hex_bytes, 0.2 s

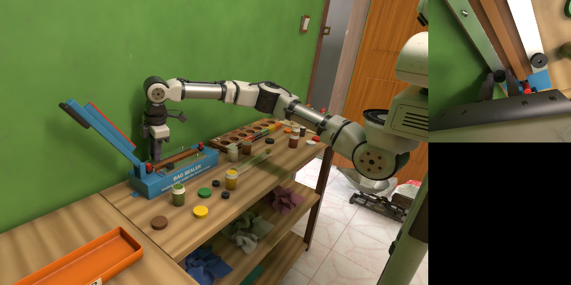R -179 409 769, -9 99 9, 54 12 -84, 25. Base. Camera 495, 2 42 91, 100 -4 0

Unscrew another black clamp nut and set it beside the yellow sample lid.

7FF8008007F980B263D03800800800
